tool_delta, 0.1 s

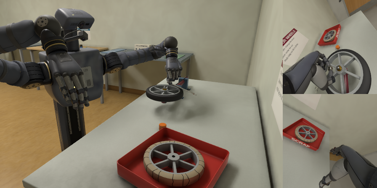R -196 212 547, 0 100 0, 66 0 -75, 96, tips 15 -12 123, 21 106 124, 4 106 125, -13 107 122, -28 104 102. L 142 296 946, 0 100 -6, -3 6 100, 6, tips 18 -32 107, 18 -60 109, 7 -45 63, -10 -43 56, -22 -42 51. Base. Camera 434, 0 35 94, 100 0 0

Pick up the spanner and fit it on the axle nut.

R500500500t500500500i500500500r500500500l500500500 L502500500498500499494t501478485i505522484m500500500r500500500l500500500 B500500500
